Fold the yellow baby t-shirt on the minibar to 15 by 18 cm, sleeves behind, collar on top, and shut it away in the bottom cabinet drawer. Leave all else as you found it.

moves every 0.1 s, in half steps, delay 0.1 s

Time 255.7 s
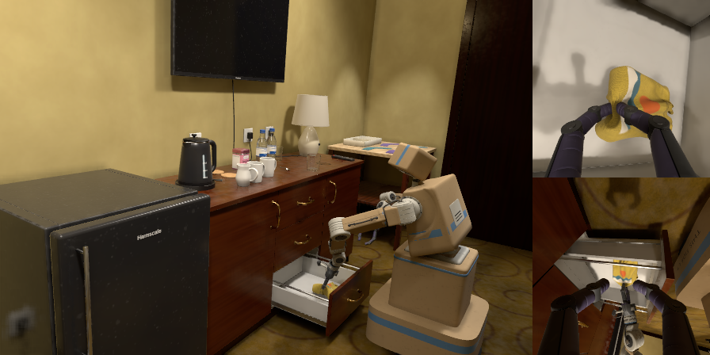C513 R650719824449582474570522432033t500475646i500525647e735662864 L587764767482590540539469587000t500500644i500484645e588659702

L473524460508500496500
L479518468505500497500
L483512476504500498500
L492506488e504512485
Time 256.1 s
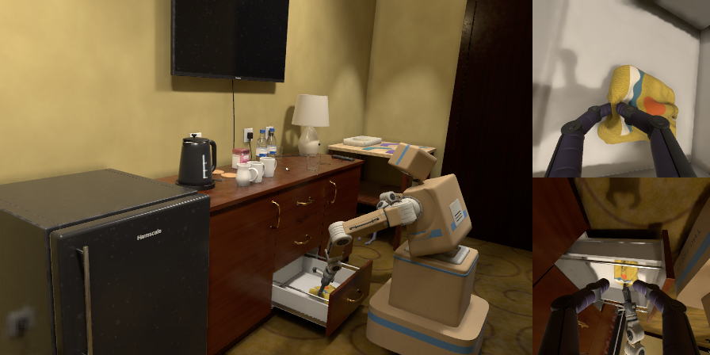C513 R650719824449582474570522432033t500475646i500525647e735662864 L582769760484588544538464585000t500500644i500484645e588662694

hold
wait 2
L501496498
hold
hold
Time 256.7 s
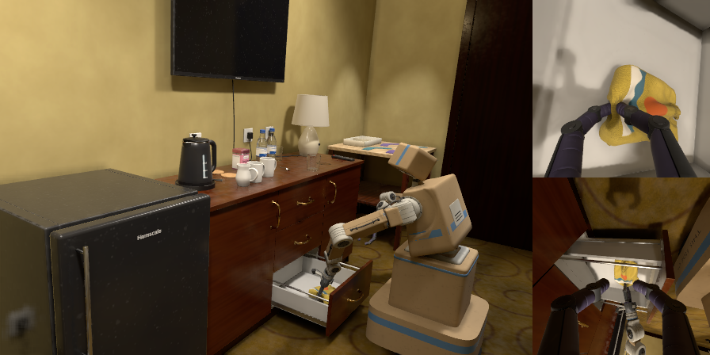C513 R650719824449582474570522432033t500475646i500525647e735662864 L581769758485588545538464585000t500500644i500484645e588663691

hold
L498500496501500498500
L493504489502500497500
L488510483504500498500
L486514479505500497500
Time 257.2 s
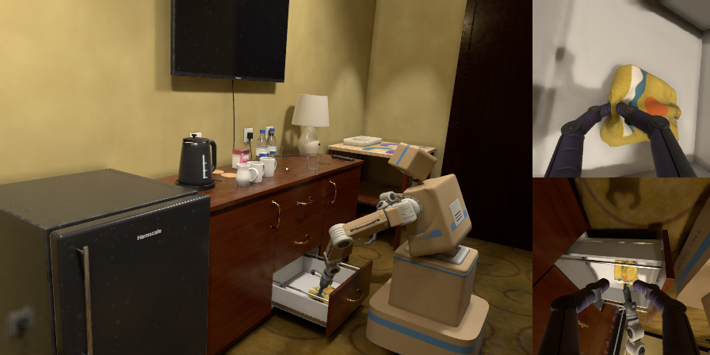C513 R650719824449582474570522432033t500475646i500525647e735662864 L580770757486588546537462585000t500500644i500484645e588664690

L486514479505500497500
L486514479505500497500
L485516478505500497500
L486516479505500497500
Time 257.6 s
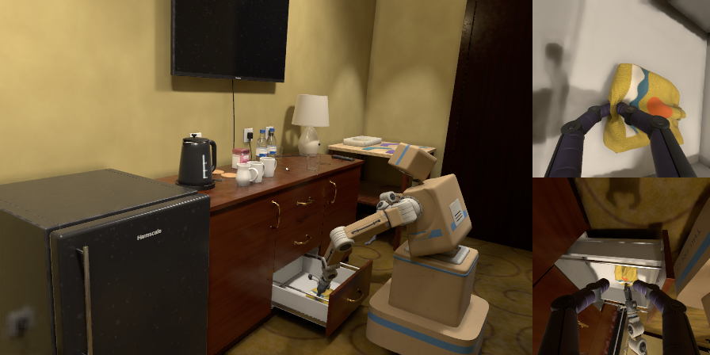C513 R650719824449582474570522432033t500475646i500525647e735662864 L577774753488586549536458583000t500500644i500484645e589666687

L489512481
L492506488504500498500
L498504493
L500500497
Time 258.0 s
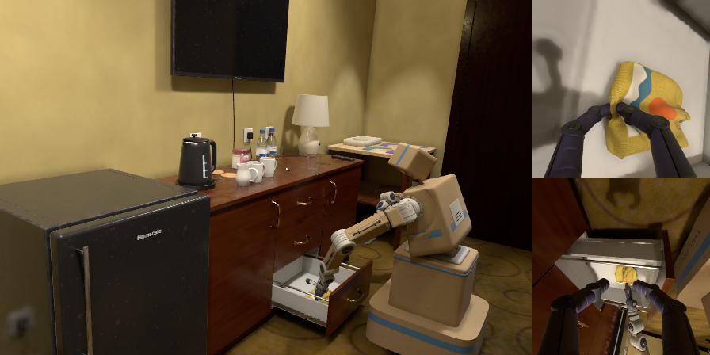C513 R650719824449582474570522432033t500475646i500525647e735662864 L575777749490585551536455582000t500500644i500484645e591668685

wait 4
L499496502
hold
hold
hold
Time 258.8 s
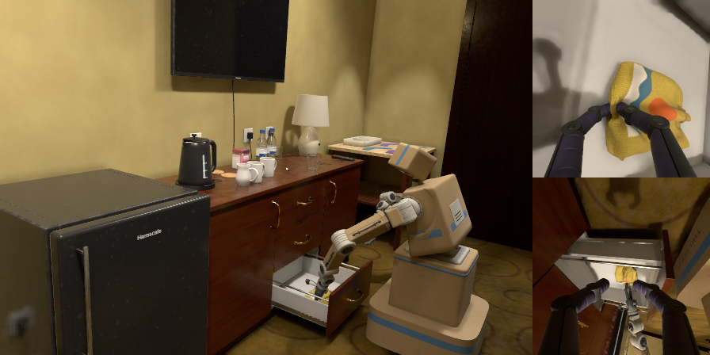C513 R650719824449582474570522432033t500475646i500525647e735662864 L575777750490585551536455582000t500500644i500484645e591669685

Lt500481487i500533482
Lt500499496i500517493
Lt500520501i500497500
Lt500526502i500488502
Lt500527502i500483503
Lt500513501i500488502
